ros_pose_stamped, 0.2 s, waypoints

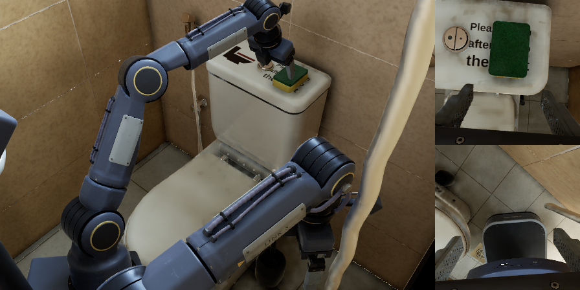R 475 18 963, 0 0 -100, 0 -100 0, 110. L 531 603 925, 29 29 -91, 71 -71 0, 82. Camera 306 -383 1662, 4 69 -72, 100 -7 -2
right_pose: {position: {x: 0.4750, y: 0.0177, z: 0.9634}, orientation: {x: 1.000, y: 0.000, z: -0.001, w: 0.001}}
right_gripper: {position: 0.1100}
left_pose: {position: {x: 0.5310, y: 0.6027, z: 0.9255}, orientation: {x: -0.904, y: -0.374, z: -0.191, w: 0.079}}
left_gripper: {position: 0.0818}

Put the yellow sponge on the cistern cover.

finished: true
